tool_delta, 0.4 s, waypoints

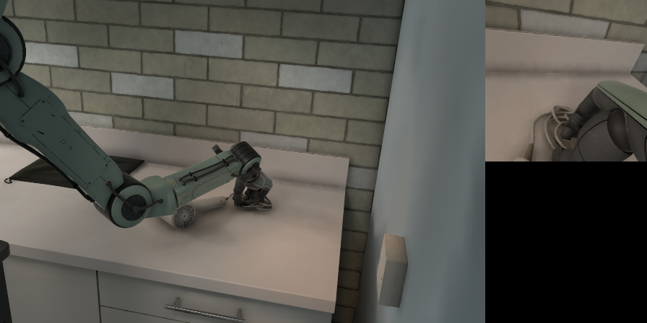R 27 652 1328, -30 91 30, 70 0 72, 4, tips 21 42 148, 21 77 150, 8 53 81, -13 50 72. Camera 671, 2 37 93, 100 -4 0

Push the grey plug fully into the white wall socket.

R501495484500500500506t498493501i500501500m500500505r500499508
